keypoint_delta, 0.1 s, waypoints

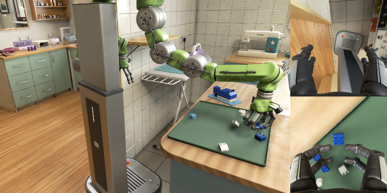R 494 501 845, 0 100 1, -94 0 -34, 28, tips 18 -22 130, 18 22 131, -18 22 130, -18 -22 131. L -163 471 1477, 0 100 0, 80 0 -59, 126, tips 18 74 147, 18 -74 147, -18 -74 147, -18 74 147. Base. Camera 549, 0 38 93, 100 1 0

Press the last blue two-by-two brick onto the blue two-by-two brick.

R500504496497500496505500499t500501500i500500500m500500500r500499500 L500500501499501499500501502 B500500500
